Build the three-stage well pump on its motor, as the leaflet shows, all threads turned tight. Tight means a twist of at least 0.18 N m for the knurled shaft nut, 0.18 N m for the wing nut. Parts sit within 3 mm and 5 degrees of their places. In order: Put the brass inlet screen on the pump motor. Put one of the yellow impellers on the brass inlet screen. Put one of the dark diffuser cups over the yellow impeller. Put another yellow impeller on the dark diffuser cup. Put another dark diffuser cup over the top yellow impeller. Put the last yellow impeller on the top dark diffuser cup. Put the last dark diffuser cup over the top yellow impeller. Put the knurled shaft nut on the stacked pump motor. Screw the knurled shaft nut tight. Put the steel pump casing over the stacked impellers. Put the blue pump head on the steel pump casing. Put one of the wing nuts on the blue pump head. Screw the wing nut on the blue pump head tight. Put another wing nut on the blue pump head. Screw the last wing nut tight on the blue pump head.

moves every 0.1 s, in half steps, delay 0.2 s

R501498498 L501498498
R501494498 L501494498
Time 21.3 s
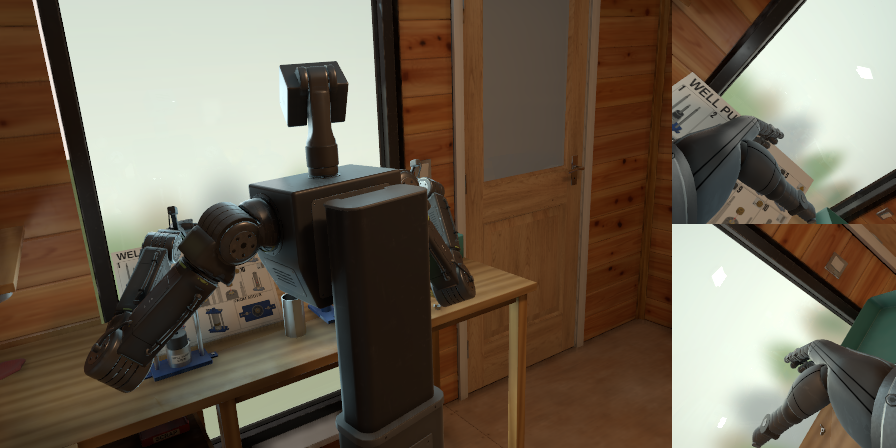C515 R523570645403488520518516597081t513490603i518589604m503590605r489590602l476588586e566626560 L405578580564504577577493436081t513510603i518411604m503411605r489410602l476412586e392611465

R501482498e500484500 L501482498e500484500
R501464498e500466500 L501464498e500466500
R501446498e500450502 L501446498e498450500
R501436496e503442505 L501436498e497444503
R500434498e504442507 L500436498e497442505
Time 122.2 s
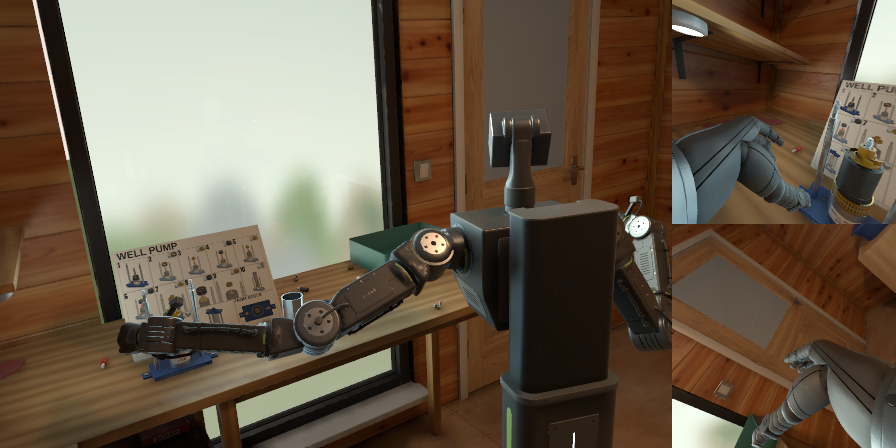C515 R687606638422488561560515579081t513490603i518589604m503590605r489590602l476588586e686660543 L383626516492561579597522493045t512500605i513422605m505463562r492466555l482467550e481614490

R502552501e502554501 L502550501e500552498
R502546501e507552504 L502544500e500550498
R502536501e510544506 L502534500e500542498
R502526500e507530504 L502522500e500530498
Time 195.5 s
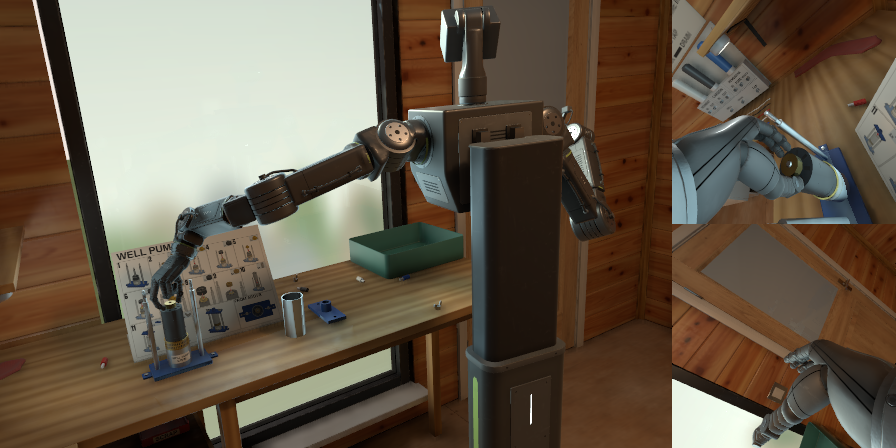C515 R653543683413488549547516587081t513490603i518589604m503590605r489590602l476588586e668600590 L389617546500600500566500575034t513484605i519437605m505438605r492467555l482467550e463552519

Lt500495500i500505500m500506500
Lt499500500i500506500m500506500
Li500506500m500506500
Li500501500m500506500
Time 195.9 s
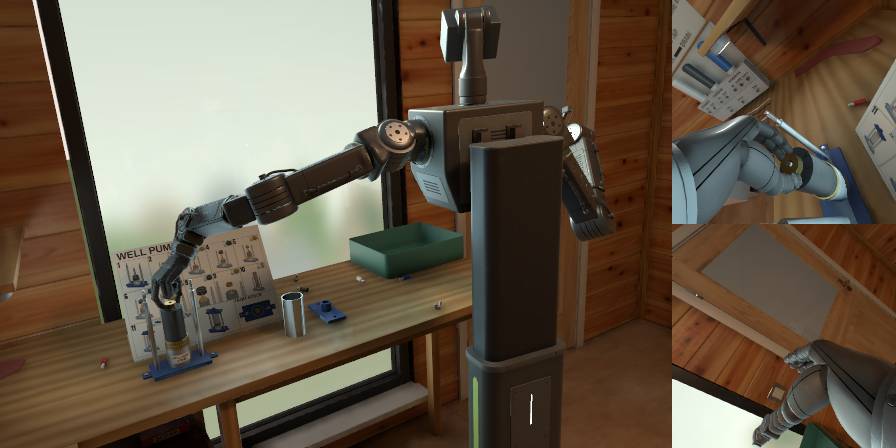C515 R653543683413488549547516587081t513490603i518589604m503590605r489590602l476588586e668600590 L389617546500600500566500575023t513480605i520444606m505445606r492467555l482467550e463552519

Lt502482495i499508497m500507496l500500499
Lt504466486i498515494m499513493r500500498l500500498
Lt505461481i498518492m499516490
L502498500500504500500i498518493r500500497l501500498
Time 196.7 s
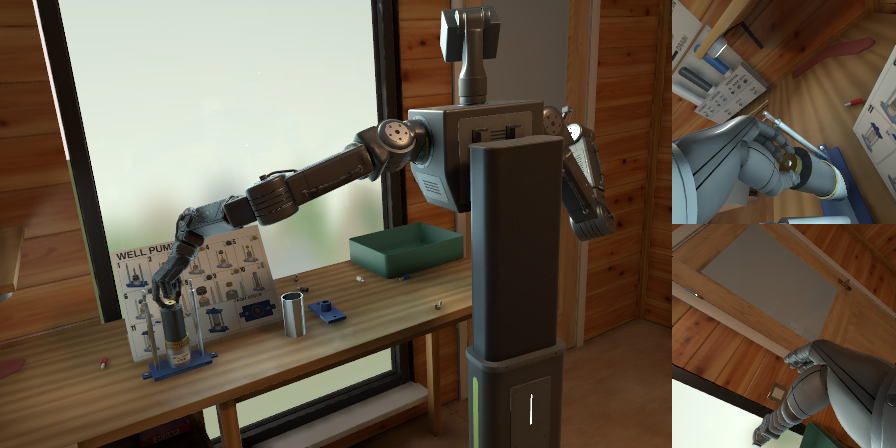C515 R653543684413488549547516587081t513490603i518589604m503590605r489590602l476588586e668600590 L389617546501600500571500571017t513477604i521446605m503448605r492467552l483467547e463552518

L500496500502574501500t503458476m496520489r500500498
L499496502500576502500i497523490r500500498l500500498e543534457
L499496502500576502500t498461480i502522492m498517491e544544467
L499496502500572502500t496461479i500523490m498517490r499499498l500499498e540550478
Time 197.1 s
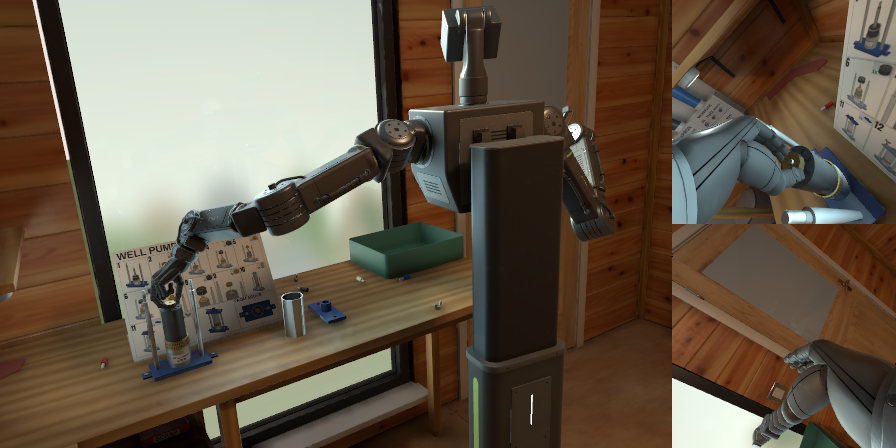C515 R653543683413488549547515587081t513490603i518589604m503590605r489590602l476588586e668600590 L389617545501600500592499539018t519477604i515445605m506448605r492467550l482466545e469555510

L500496502500552502500t496459477i492521491m498518490
L500496502
Lt494460477r500499499
hold
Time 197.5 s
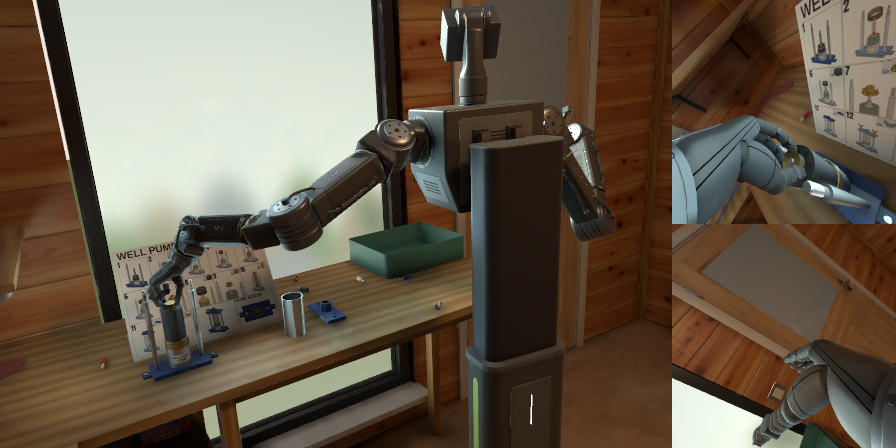C515 R653543683414488549547515587081t513490603i518589604m503590605r489590602l476588586e668600590 L389617545500600500600500503015t521476604i528448605m505449605r491466548l482466543e475563505

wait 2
Lt497478492i492512496m500510495
Lt500501500i500501500m500501500
Li501499500m500499500
Lt499501500i502499500m500498500
Lt499501500i501498500m500497500
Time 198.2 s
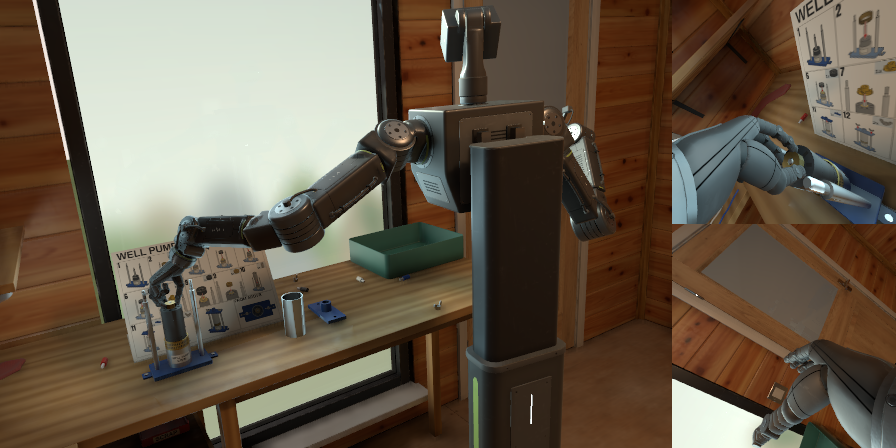C515 R653543683413488549547516587081t513490603i518589604m503590605r489590602l476588586e668600590 L389617545500600500600500502017t522478604i527447605m504449605r492465547l482466543e476563505

Lt499501500i500497500m500496500r500500501
Lt495507500i497491500m501490500r500500503l500502502
Lt493507500i495492500m501490500r500501503l500501504
Lt493504500i494494500m501494500r500501505
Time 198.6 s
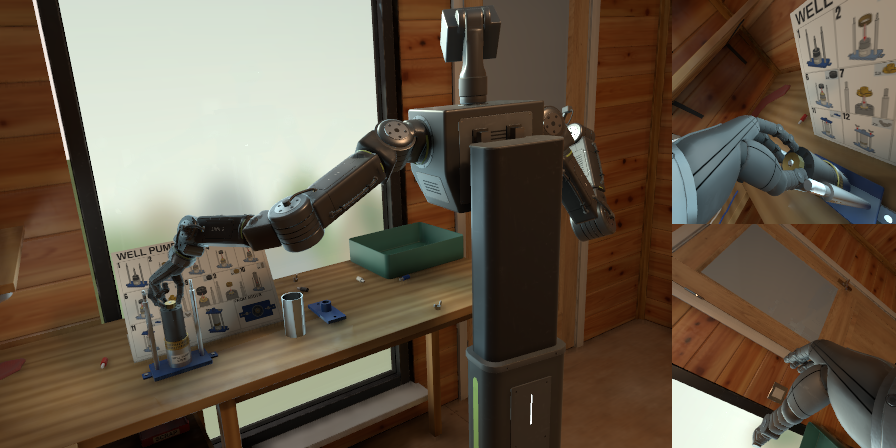C515 R653543683414488549547516587081t513490603i518589604m503590605r489590602l476588586e668600590 L389617546500600500600500502022t521480604i529445605m504445605r492465547l482466543e476563505

Ll500500502
Lt498499500i496499500l500500503
L501498504t499499500r500500502
L501498504500486500500r500500502
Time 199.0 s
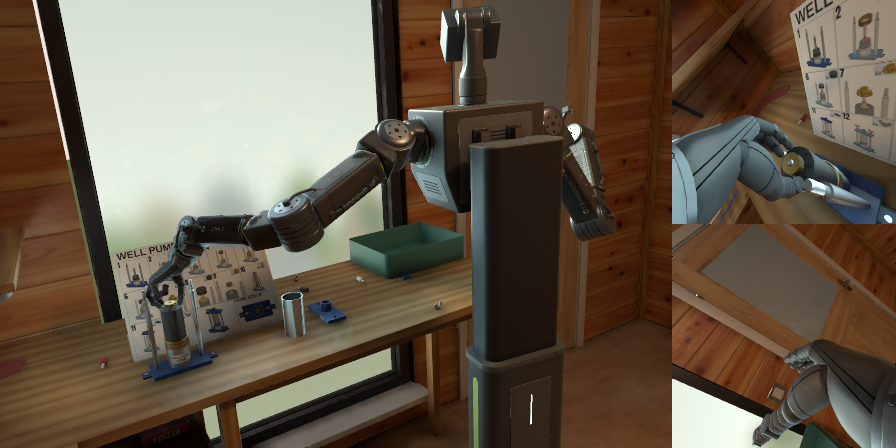C515 R653543683414488549547516587081t513490603i518589604m503590605r489590602l476588586e668600590 L389617545500600500600500502035t514485604i522438605m505437605r492466553l482467547e476563505

L501500504500460500500l500500501
L502500501500436500500r500500502
L502498501500420500500l501500501e472502537
L502496500500416500500e458478541
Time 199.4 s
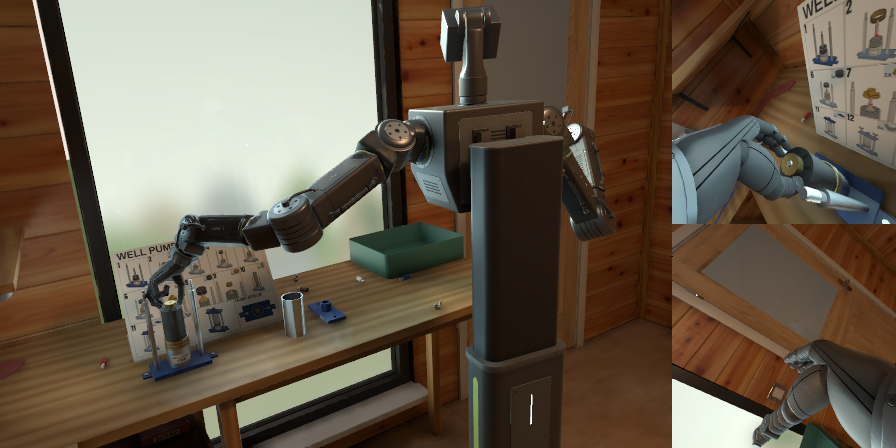C515 R653543683414488549547516587081t513490603i518589604m503590605r489590602l476588586e668600590 L389617546500600500598500519034t513484604i520437605m505437605r492466555l482467549e474564508

L502496500500414500500e447450545
L501496498498428500500e450446542
L501496498498454500500
hold
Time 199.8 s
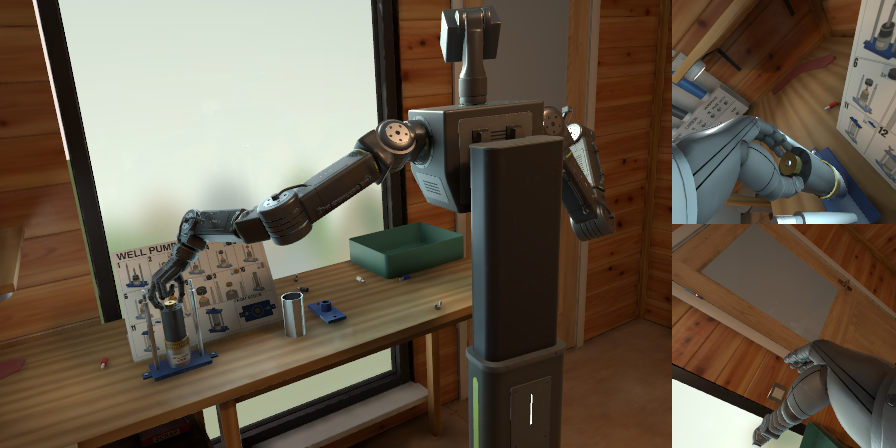C515 R653543683414488549547516587081t513490603i518589604m503590605r489590602l476588586e668600590 L389617546500600501582499557034t513484604i520437605m505437605r492466556l482467550e469561512

hold
L501498498500498500500t499496500i500504500m500505500
hold
Lt500496500i500504500m500505500
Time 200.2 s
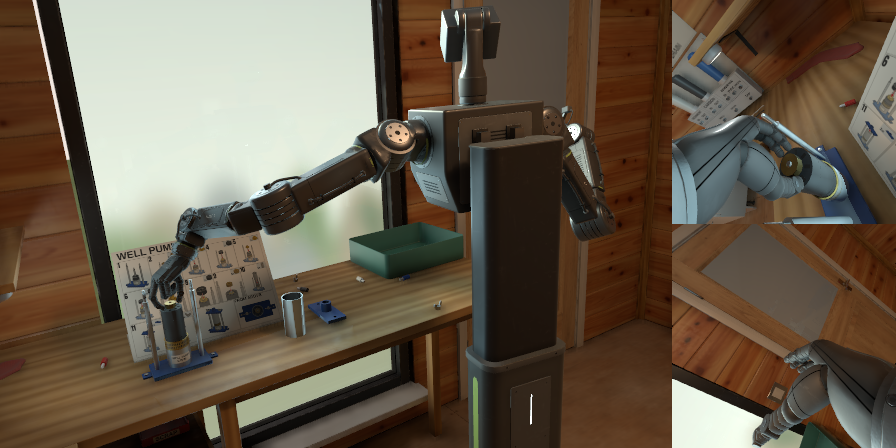C515 R653543683413488549547516587081t513490603i518589604m503590605r489590602l476588586e668600590 L389617546500600500573500568033t513484604i520438605m505438605r492466556l482467550e465556516

Lt500496500i500504500m500505500
Lt500501500i500504500m500505500
Li500504500m500505500
Li500504500m500501500
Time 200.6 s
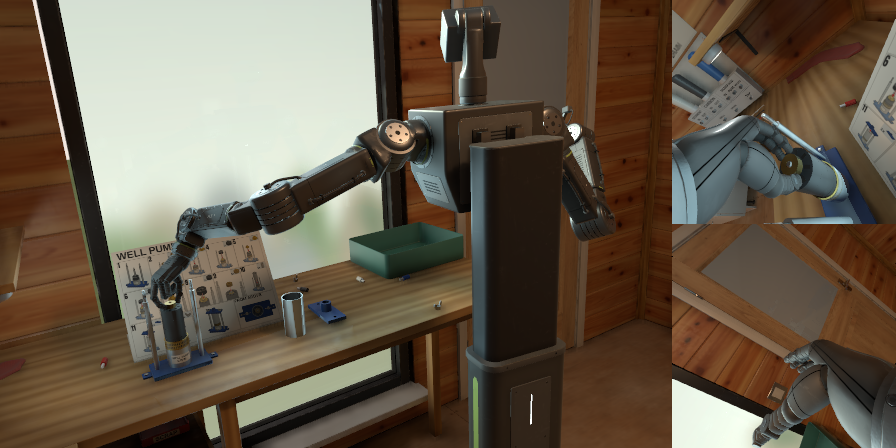C515 R653543683413488549547516587081t513490603i518589604m503590605r489590602l476588586e668600590 L389617546500600500573500568024t512481604i520443605m505444605r492466556l482467550e465556516

Li500504500
Li500504500
Lt502484497i499506498m500509497r500500499l500500499
Lt503469489i497514495m499516493r500500497l500500498
Lt503469488i497514494m499516492
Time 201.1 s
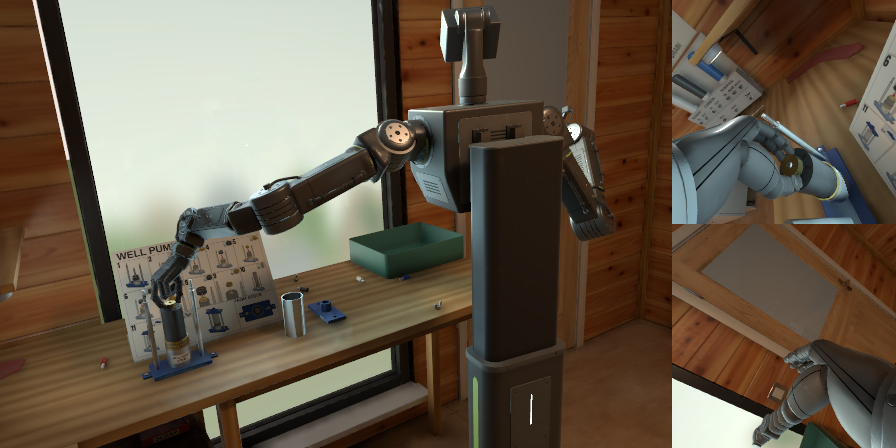C515 R653543683413488549547516587081t513490603i518589604m503590605r489590602l476588586e668600590 L389617546500600500573500568022t512481604i521447605m505446605r492466556l482467550e465556516

L502498501500512500500t503469488i497516494m499516493l500500498
L502498500500534500500r500500498l500500498
L504498499500556500500t505470488r500500498e525504459
L503498497500568502500t505468486i498518493m501516492r500500498l501500498
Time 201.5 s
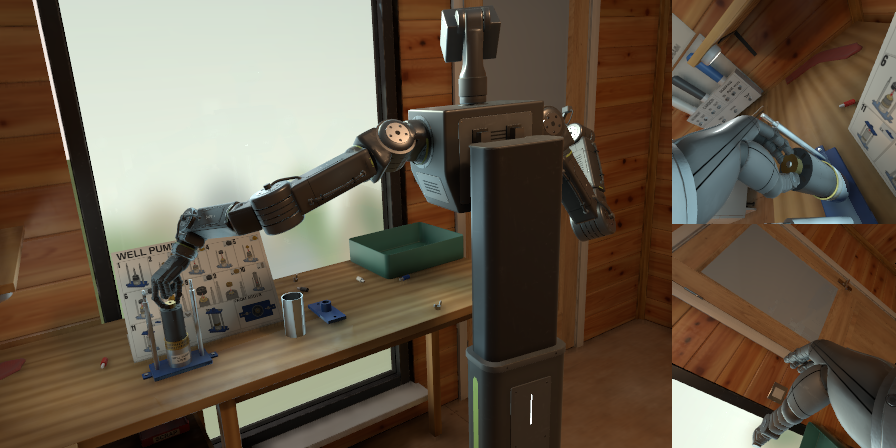C515 R653543683413488549547516587081t513490603i518589604m503590605r489590602l476588586e668600590 L389617546500600500575500566019t511478604i519447605m504448605r492467553l482467548e465557516

L501498498500572502500t503464483i498520491m501517491r500500498
L502496500500574502500t502462480i497523490m501518490r500500498l500499498e538526462
L500498502500574500500t500460478i497524489m499519489r500500498l500500498e539536472
L500498502500576500500t497460478r500499498l500500498
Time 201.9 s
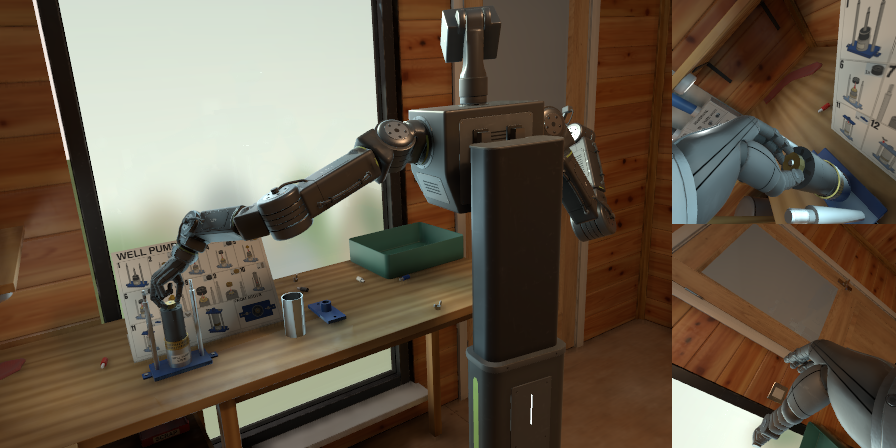C515 R653543683413488549547515587081t513490603i518589604m503590605r489590602l476588586e668600590 L389617545500600500596500529017t519478604i522447605m504450605r492467550l483467545e471558508

L500496500500562502500t496461479l500499499
L500496502500540502500
Lt491463479i498526488m501516490r499499499
Lt488463479l500499499
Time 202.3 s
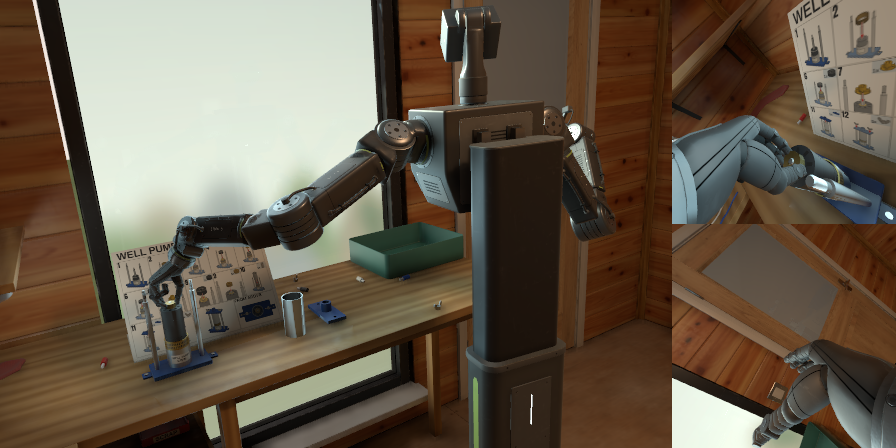C515 R653543683413488549547515587081t513490603i518589604m503590605r489590602l476588586e668600590 L389617545500600499600500494014t524476603i517445605m503452604r492466548l482466543e476562505

hold
L501496504502502500500t487463479r500499499
hold
hold
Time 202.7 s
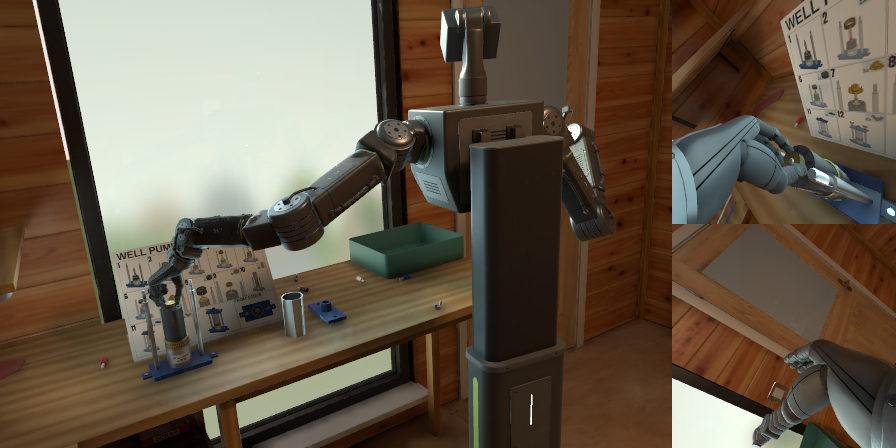C515 R653543683413488549547515587081t513490603i518589604m503590605r489590602l476588586e668600590 L389617545500600499600500492014t524476603i521445605m503453604r491465547l482465543e476562504

hold
Lt492468486i497519493m501513493
Lt495489497i499507498m501504498
Lt500501500i500499500m501499500
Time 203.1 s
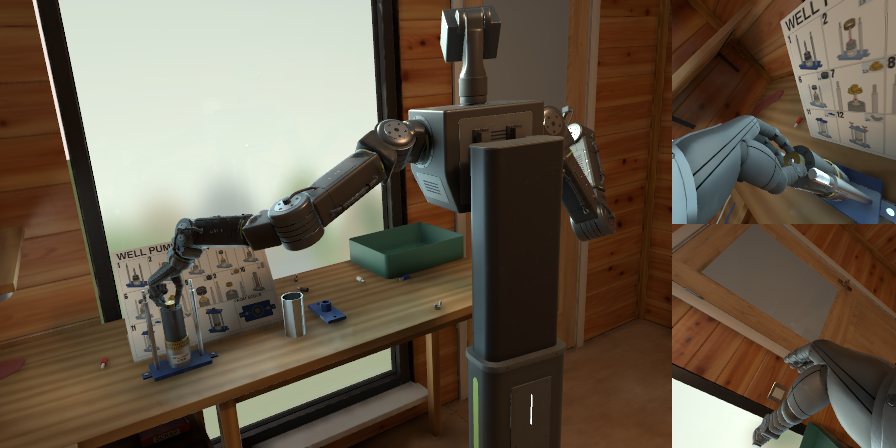C515 R653543683414488549547515587081t513490603i518589604m503590605r489590602l476588586e668600590 L389617545500600500600500491014t523476603i521445605m502453604r492464547l482465542e476562504

Lt501502500i499498500m501498500
Lt500502500i499498500m500498500
Lt499502500i499498500m500498500
Lt498505500i500495500m500492500r500501501l500501501
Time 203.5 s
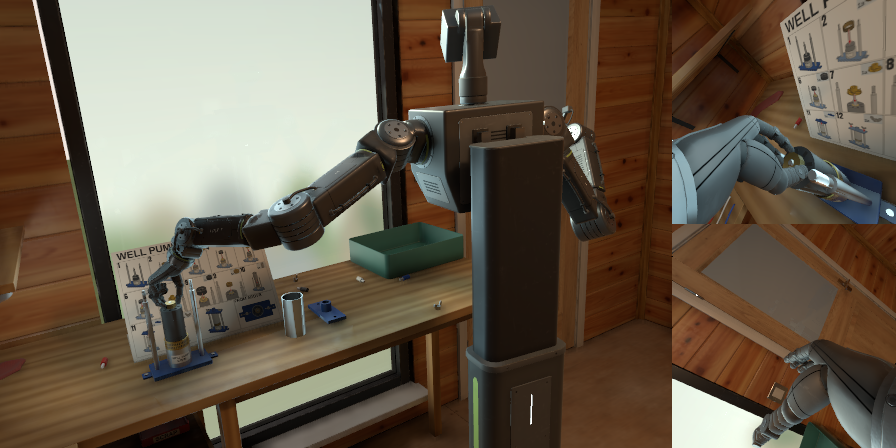C515 R653543683413488549547515587081t513490603i518589604m503590605r489590602l476588586e668600590 L389617545500600500600500491018t524478604i521444606m502451605r492464547l482465542e476562504

Lt493508500i500493500m502486500r500502503
Lt491505501i500496500m503486500r500501505l500502504
Lt492502501i499498500m503493501l500501503
Lt495499501r500500503l501501505
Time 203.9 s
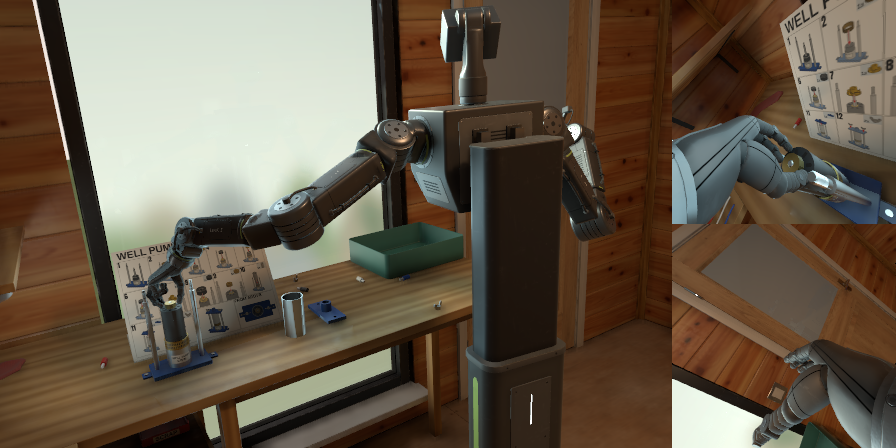C515 R653543683414488549547516587081t513490603i518589604m503590605r489590602l476588586e668600590 L389617546500600500600500491034t519485604i521437606m503439605r492466550l482466544e476561504

L502498501t497499500
L503498503500494500500r500500502l501501503
L503500503500464500500
L503500503500428500500r500500502l500500501
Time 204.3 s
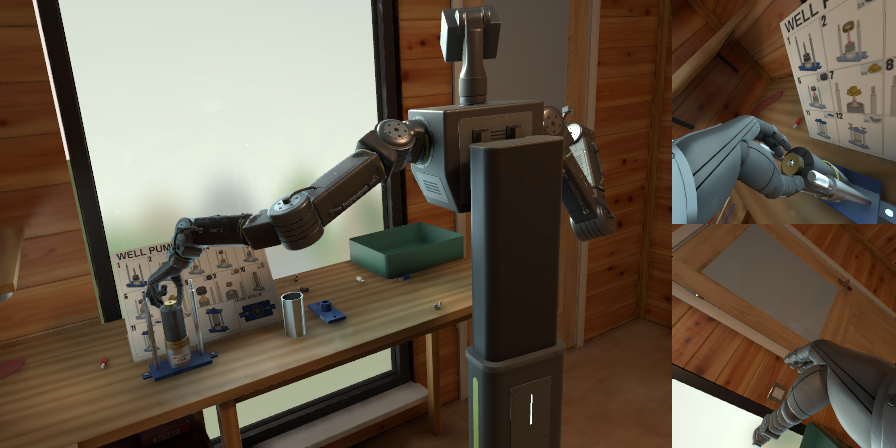C515 R653543683413488549547516587081t513490603i518589604m503590605r489590602l476588586e668600590 L389617546500600500600500492034t513484605i520437606m505437606r492466553l482467549e476562505

L502500501500400500500r500500502l500500501
L500496500498386500500e453482554
L500496500498382500500e434442563
L501496498498388500500e422412572
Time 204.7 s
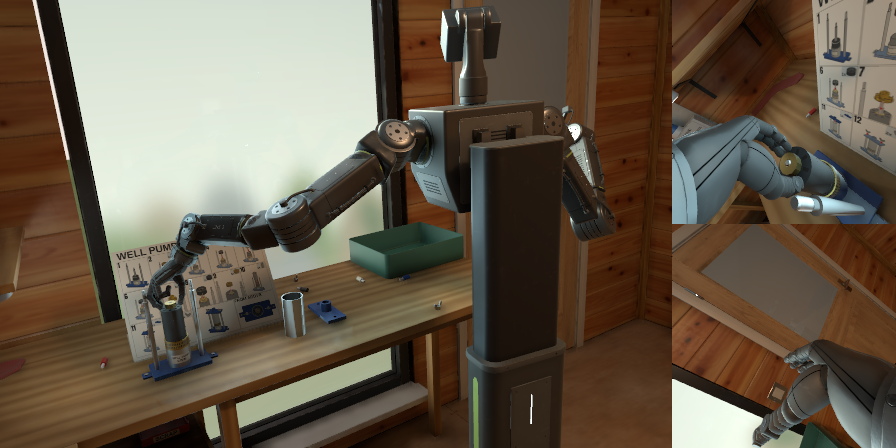C515 R653543683414488549547516587081t513490603i518589604m503590605r489590602l476588586e668600590 L389617546501600501593499537034t513484604i520437606m505437606r492466555l482467550e472563510

L501494496498418500500
hold
L501494496498480500500
Lt500497500i500504500m500503500
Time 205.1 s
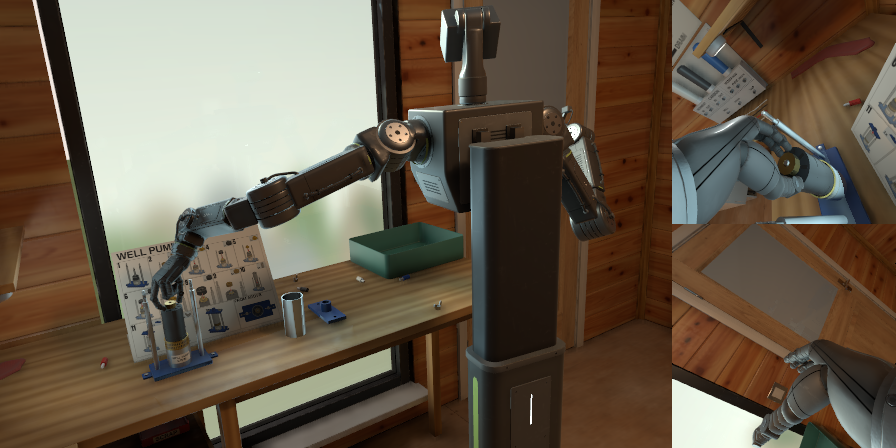C515 R653543684413488549547516587081t513490603i518589604m503590605r489590602l476588586e668600590 L389617546500600501564500577034t513484604i520437606m505437606r492466555l482467550e463552519

Lt500495500i500506500m500506500
Li500506500
Lt500496500i500506500m500506500
Lt499496500i500506500m500506500
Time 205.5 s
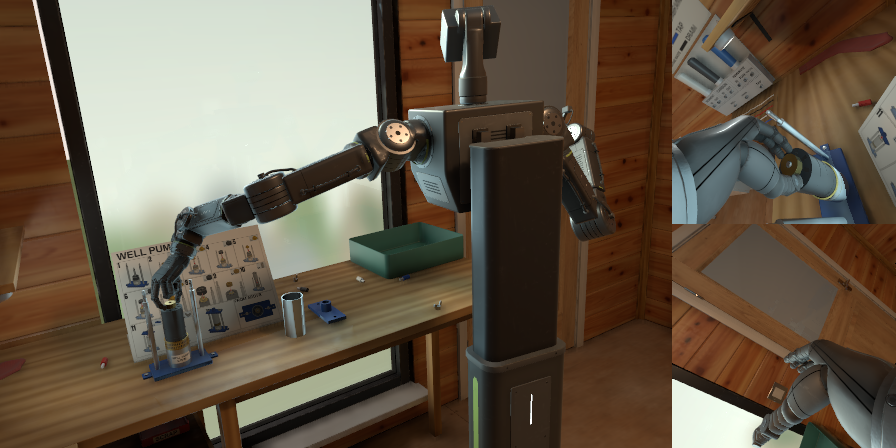C515 R653543683413488549547516587081t513490603i518589604m503590605r489590602l476588586e668600590 L389617546500600500561500579026t513480604i520442606m505442606r492466555l482467550e462552520

Lt500501500i500506500m500506500
Lt500499499i500502499m500501499
Lt502482495i499509497m500508496r500500499l500500499
Lt504465485i497516493m500515492r500500497l500500498
